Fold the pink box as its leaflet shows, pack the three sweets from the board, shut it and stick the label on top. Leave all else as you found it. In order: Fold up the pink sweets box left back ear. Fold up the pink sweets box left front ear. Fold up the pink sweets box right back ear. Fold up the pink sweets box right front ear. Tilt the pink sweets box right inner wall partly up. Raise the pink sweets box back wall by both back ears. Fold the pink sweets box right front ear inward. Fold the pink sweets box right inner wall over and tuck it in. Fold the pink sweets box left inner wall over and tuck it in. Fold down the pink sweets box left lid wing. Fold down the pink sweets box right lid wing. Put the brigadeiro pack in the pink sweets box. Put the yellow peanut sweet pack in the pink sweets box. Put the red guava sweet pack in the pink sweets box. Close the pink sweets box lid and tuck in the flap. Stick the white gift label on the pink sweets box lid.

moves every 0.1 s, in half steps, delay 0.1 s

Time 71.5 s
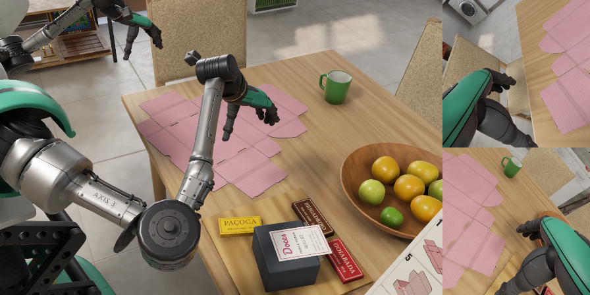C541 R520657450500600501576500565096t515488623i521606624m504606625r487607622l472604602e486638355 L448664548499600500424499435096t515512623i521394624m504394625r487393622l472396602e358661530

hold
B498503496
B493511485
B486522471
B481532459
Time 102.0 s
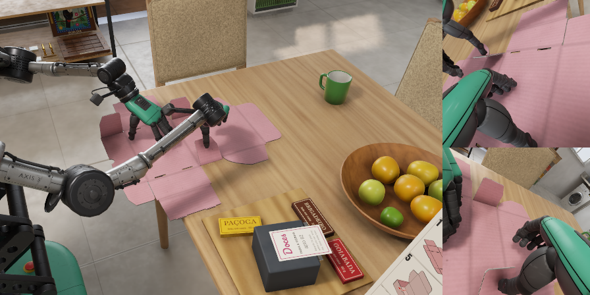C541 R500692489502599517507483598062t515505625i521582626m504582625r488583622l472585609e440662401 L455706491499600498408500539094t515508624i521398626m504399625r488398622l472401605e358671534

R512434455506500500500t500506500
R497446440513500501500
R482476414518500499500 Lm500494500
R471504394520500500500 Lm500494500
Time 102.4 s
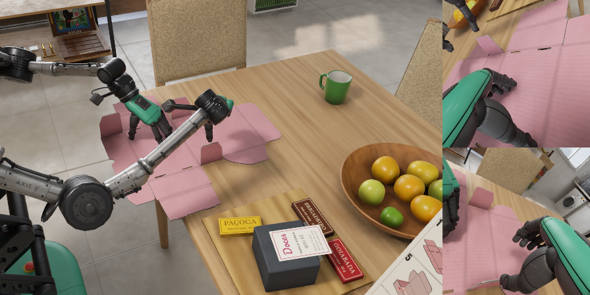C541 R499681476503597525507475597056t515511625i521582626m504582625r488583622l472585609e439666389 L455706491499600498408500540094t515508624i521398626m504399626r488398622l472401605e358671534

R461512391520500500500
R452512397519500501500
R443514404520500500500 Lm500493500
R432520413519498501500
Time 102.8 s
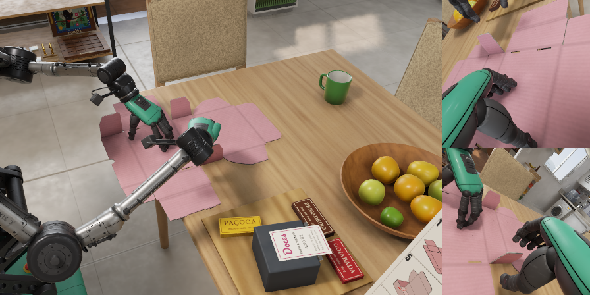C541 R490683456504592538507461592056t515511625i521582626m504582625r488583622l472585609e426675369 L455706491499600498408500539094t515508624i521398626m504399625r488398622l472401605e358671534

R422528422517498501500
R418538431514498502500
R416546437513500501500
R424558449513500501500
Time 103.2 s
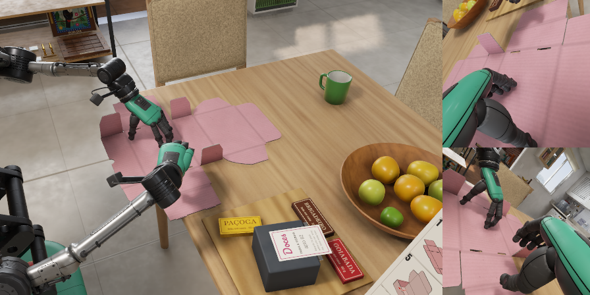C541 R473689441505587548506451587056t515511625i521582626m504582625r488583622l472585609e405681354 L455706491498600498408500539094t515508624i521398626m504399625r488398622l472401605e358671534

R435570464513500501500
R452574486510498502500
R466566509508498501500
R475544529508500501500
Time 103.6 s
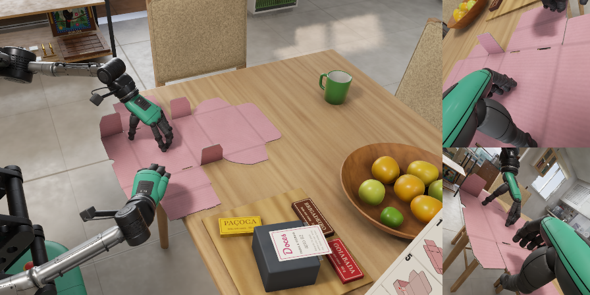C541 R462702438505583555506444583056t515511625i521582626m504582625r488583622l472585609e389684352 L455706491498600498408499539094t515508624i521398626m504399625r488398622l472401605e358671534

R477518540513500501500
R483484536
R493458523503500499500 Lm500493501
R497446518491500501500t500501500
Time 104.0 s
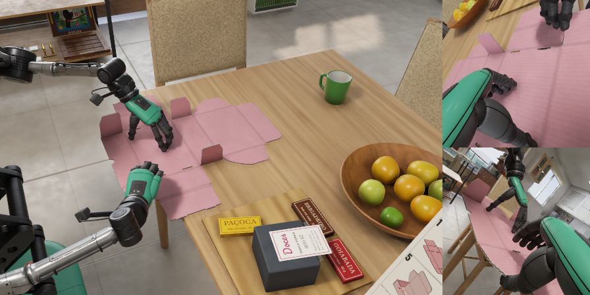C541 R458700444505580560506440580057t515510624i521582626m504582625r488583622l472585609e386685355 L455706491498600498408500539094t515508624i521398626m504399625r488398622l472401605e358671534

R494444524484500502500t500502500
R490452535480500502500t500502500
R485462546478500501500t500502500
R482474553477500503500t500503500e551500519
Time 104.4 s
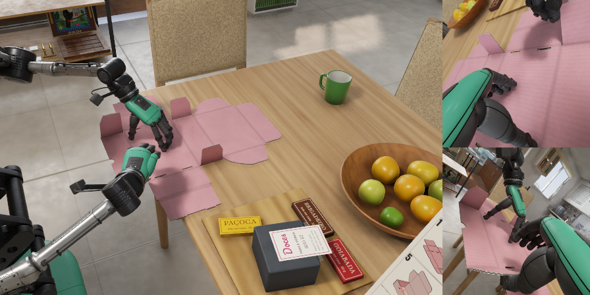C541 R456692449504586550506450586057t515510624i521582626m504582625r488583622l472585609e392684353 L455706491499600498408500539094t515508624i521398626m504399626r488398622l472401605e358671534

R480486557477500503500
R480498559478500501500 Lm500492500
R478508558478500501500
R479520554478500501500
